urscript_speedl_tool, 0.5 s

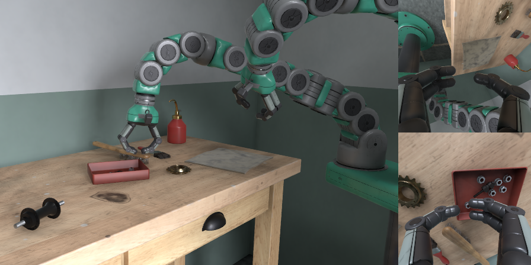R -173 294 1130, -11 99 -5, -91 -13 -39, 14, tips 0 -16 129, 12 15 130, -12 15 130. L 151 149 1046, 3 81 58, -77 -35 53, 29, tips 0 24 129, 12 -22 131, -12 -23 131. Camera 357, 0 20 98, 100 -2 0

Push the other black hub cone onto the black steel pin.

speedl(in_tool([0.000, 0.000, 0.001, 0.00, 0.00, 0.00]), a=5) # right
rq_move(255) # right
set_thumb([0.000, 0.036, 0.002]) # right
set_index([0.000, -0.011, 0.010]) # right
set_middle([0.000, -0.014, 0.010]) # right
speedl(in_tool([0.000, 0.000, 0.000, 0.00, 0.00, 0.00]), a=5) # left
rq_move(195) # left
set_thumb([0.000, 0.000, 0.000]) # left
set_index([0.000, 0.000, 0.000]) # left
set_middle([0.000, 0.000, 0.000]) # left
